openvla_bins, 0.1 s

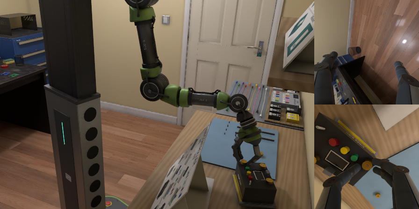R 351 221 1160, -4 91 41, -67 -33 66, 27, tips 0 -23 145, 12 21 146, -12 22 146. L -636 -127 1952, 3 40 92, -14 91 -39, 126, tips 0 75 145, 12 -74 147, -12 -74 147. Base. Camera 1620, 3 -91 -41

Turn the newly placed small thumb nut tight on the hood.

128 130 129 128 124 126 36 128 128 128 128 128 128 128 128 128 128 128 128 128 128 128 255 128 128 128 128 128 128 128 128 128 128 128 128
